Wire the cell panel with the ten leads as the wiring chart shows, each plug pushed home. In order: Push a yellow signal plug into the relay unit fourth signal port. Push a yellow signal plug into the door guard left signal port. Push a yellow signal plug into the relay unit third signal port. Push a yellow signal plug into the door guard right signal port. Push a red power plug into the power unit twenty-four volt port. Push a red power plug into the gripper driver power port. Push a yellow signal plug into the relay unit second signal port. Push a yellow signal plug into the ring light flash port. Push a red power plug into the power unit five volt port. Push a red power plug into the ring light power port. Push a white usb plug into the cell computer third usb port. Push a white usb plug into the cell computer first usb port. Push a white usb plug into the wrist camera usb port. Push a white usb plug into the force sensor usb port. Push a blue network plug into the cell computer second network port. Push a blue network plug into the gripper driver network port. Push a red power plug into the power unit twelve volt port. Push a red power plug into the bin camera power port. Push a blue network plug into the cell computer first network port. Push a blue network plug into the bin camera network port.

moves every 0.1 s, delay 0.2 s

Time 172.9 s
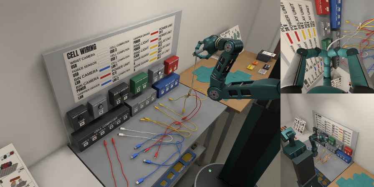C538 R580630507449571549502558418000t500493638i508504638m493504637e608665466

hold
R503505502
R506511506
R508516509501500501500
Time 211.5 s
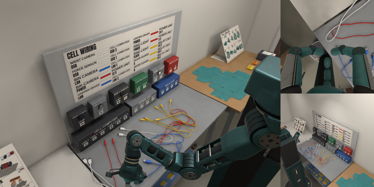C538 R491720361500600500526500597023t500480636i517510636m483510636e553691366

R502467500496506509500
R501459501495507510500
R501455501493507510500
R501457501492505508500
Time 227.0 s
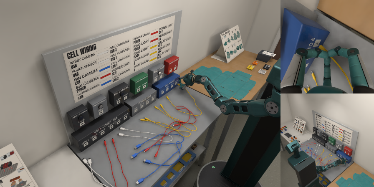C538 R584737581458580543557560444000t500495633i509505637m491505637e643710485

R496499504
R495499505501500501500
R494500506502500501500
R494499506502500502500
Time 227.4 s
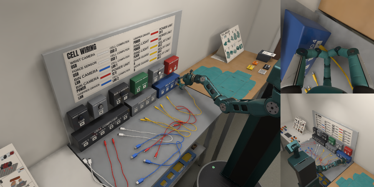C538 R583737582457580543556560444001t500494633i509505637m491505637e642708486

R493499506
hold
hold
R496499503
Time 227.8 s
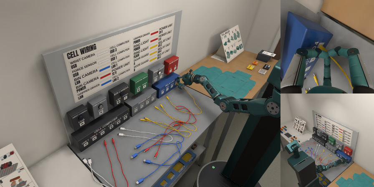C538 R582737583456578544555562445000t500495633i509505637m491505637e641707487

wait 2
R499500501t500507496i484491486m516491486
R501501499t500502499i490494492m510494492
R502502498t500491503i502501498m498501498
R503500497t500486503i508505499m492505499
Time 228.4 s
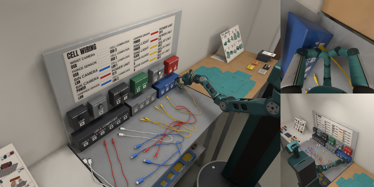C538 R582737583456578544555563445001t500495633i509505637m491505637e641707487

R505497496t500487503i510506499m490506499
R507492494t500492501
R510488489i503502500m497502500
R515484485t500499500m500500501
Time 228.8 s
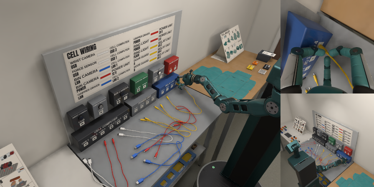C538 R583737582456578544555563445017t500483636i514508636m485508636e642709486

R523480477
R528475471
R530475469500500500500
R527478472
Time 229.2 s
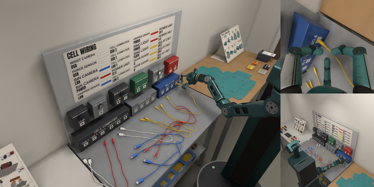C538 R590730576456578545555563445024t500480636i518510636m482510637e646716481

R520485480
R512491488
R506496494
hold
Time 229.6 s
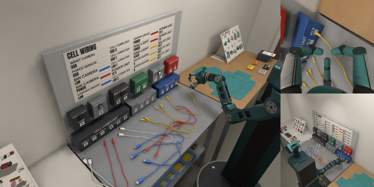C538 R601721564456577545555563445024t500480636i518510636m483510637e652722475

hold
hold
hold
hold
R494499497502498498500
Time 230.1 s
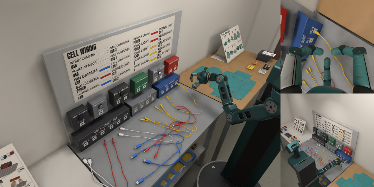C538 R603720563456578545555563445024t500480636i518510636m483510637e653723474

R486499493504495495500
R477499488507489490500
R471498484510484486500
R467497482512479482500t500501500i499499501
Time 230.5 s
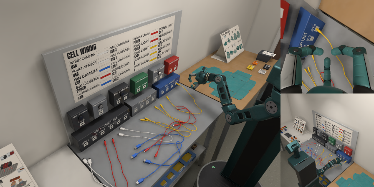C538 R599719561457578545561562451024t500480636i518510636m483510637e651723474

R466497482513476479500
R467497483513475477500
R469498483512475477500i499500500m501499500
R470498484511474477500
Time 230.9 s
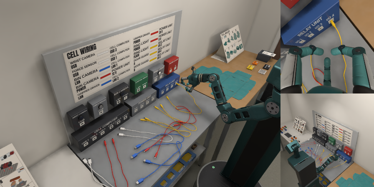C538 R585718553465580548587546486023t500480636i517510637m483510637e644720474

R470499484510474477500
R469502484510474477500
R469508484509474476500
R469519485508474476500
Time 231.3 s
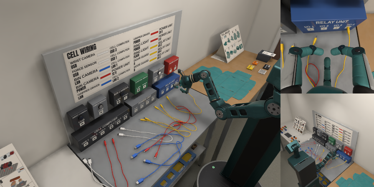C538 R572718545474582551595512529022t500481636i517510637m484509637e634714477

R472529488507476478500
R479534497504483484500
R487532506502490491500
R494524508
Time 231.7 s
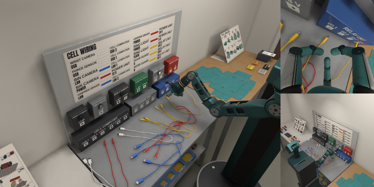C538 R560728540483583554576477560021t500481636i517510637m484509637e622707476

R498514506500499500500
R500506503
hold
R500500500
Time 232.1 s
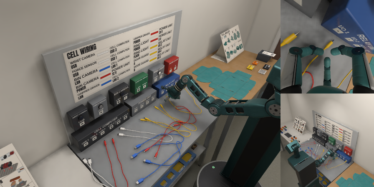C538 R557737542484583553571472564021t500481636i517510637m484509637e620705476

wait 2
R499503504500499500500
R498507508500498500500
R498510510500498500500
R498512510500498500500
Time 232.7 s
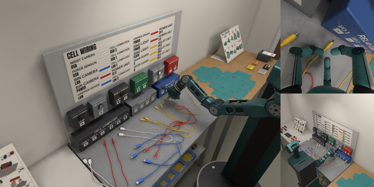C538 R557738543484583553571472565021t500481636i517510637m484509637e620704477

R498513508
R498512504
R499509502
R500507501
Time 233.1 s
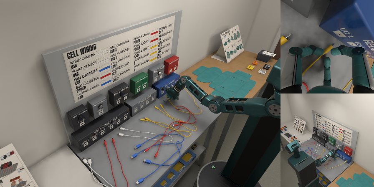C538 R556743547483583553569472567021t500481636i517510637m484509637e620701479

R500504500
R500504500500499500500t500501500
hold
Rt500502500i497498499m502499500
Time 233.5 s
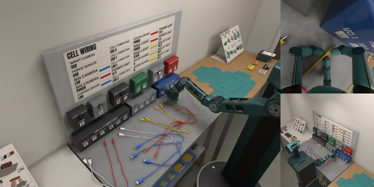C538 R555745548482583553569472567021t500481636i517510637m484509636e620701479

Rt500505500i495497499m504498500
Ri495497500
Rt500504500i496498500m504498500
Rt500504500i496498500m504498500
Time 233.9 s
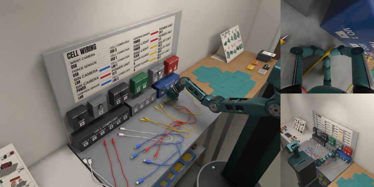C538 R555745548482583553569472567017t500483636i514508636m485508636e620701479

Rt500504500i496497500
Rt500504500i499500500m500500501
R500499499t500502498i497498497m504498497
R500495499t500502497i496498497m505497496
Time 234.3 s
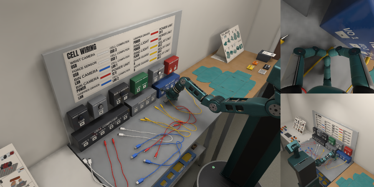C538 R555745548482583553569472567008t500488637i510506637m489506637e620701479

R501488499t500503497i495497497m507496495
R503483498t500504497
R504482496t500505497m507496496
R503484496i496497497
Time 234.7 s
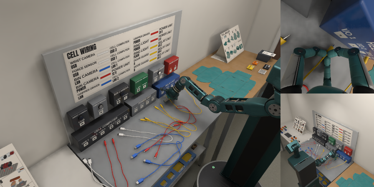C538 R555743548482583553569472567005t500489636i508504634m490506636e620701479

R502491498t500505497i496498498m507496495
Rt500506496i495497497m508495494
R500500500
Rt500507495i494497496m509495493
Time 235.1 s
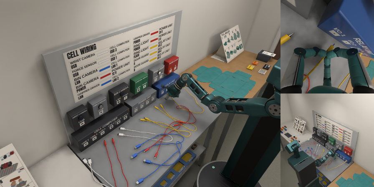C538 R557737546482583553569472567002t500489636i506503633m491505636e620701479

Rt500508495i494496496m510494492
Ri493496495
R502496501t500509494i492496495m512493491
R505489504501498500500
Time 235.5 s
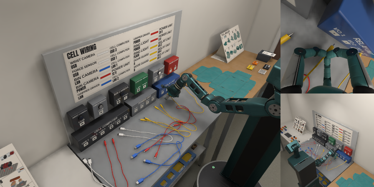C538 R557737546482583553569472567002t500489636i505503633m491505636e620701479

R510480509503494501500
R517470515505490502500t500510493i492495494m513493490
R524462520507485503500
R528458525508481504500i491495493m513492489
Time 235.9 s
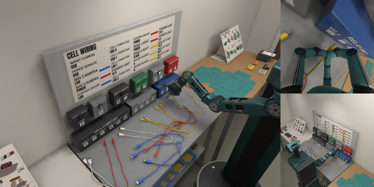C538 R559732548479582554566471569001t500490637i505503634m491505637e621700481

R530458527508480505500t500512491i489494491m515491487
R530459528507481505500t500513490i488493489m517490485
R521466527505486504500t500512491i489494491m515491487
R506477527503492502500t500510493i491495494m513493490
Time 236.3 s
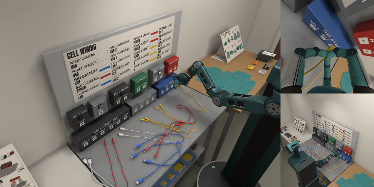C538 R569714559460573555548466581001t500490637i505503634m491505637e630695490

R494489523
R490497516i490494493m514492489
R492500508500500500500t500512491i489493491m515491487
R497500503t500514490i487493489m517490485
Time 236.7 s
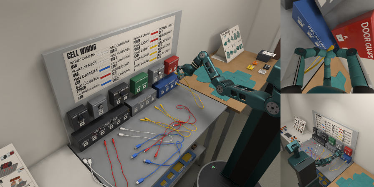C538 R573703570449569552538464585001t500490637i505503634m491505637e634681499

Rt500514489i486492488m518490484
hold
hold
hold
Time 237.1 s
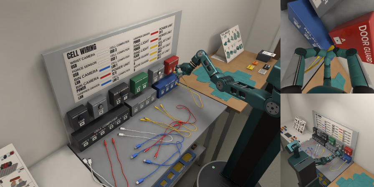C538 R571703572449569552537464585001t500490637i505503634m491505637e633676500

R497501503501500501500
R495502507
R494501507501499501500
R495500505
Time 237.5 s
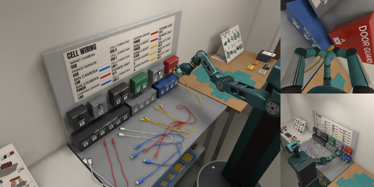C538 R570704573449568552538463585001t500490637i505503634m491505638e633676500

R496500503
R497500503
R497500503501500501500
R497499504
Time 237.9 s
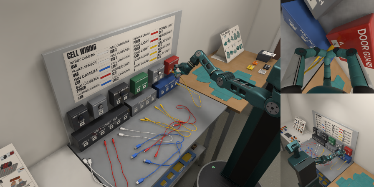C538 R568704576448567552537463585001t500490637i505503634m491505638e632670501

R496499504502500502500
R495499505503500502500
R494501505502500502500
R494499505503500503500
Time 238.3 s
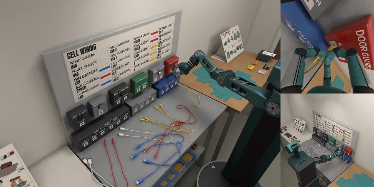C538 R567704577446565553538462584001t500490637i505503634m491505638e631667501

R493499506503500503500
R492501507502500502500
hold
R493500506502501501500
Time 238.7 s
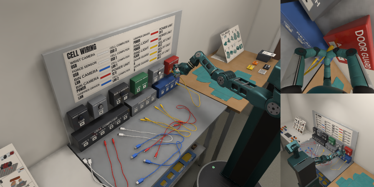C538 R567704577445563554539462584001t500490637i504503633m491505637e632668501

hold
hold
hold
hold
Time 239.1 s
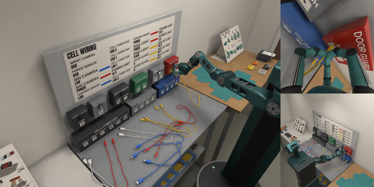C538 R566704578445562556539461583001t500490637i504503633m491505637e631668501

hold
R494501505
hold
R493501506e498473501
Re498461502
